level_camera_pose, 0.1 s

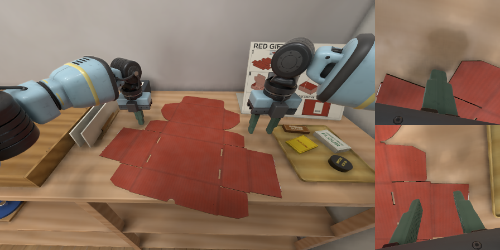R 225 306 328, 0 100 -1, 100 0 -3, 46. L -190 383 458, 1 100 1, 100 -1 -1, 0. Base. Head 1 41. Camera 1255, 0 66 75, 100 0 0
R556576332500600499600500497046 L452596365501600501600499499000 B500500500 E500500

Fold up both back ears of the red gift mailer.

R557589336500600500600500497006 L452595365501600501600499499000
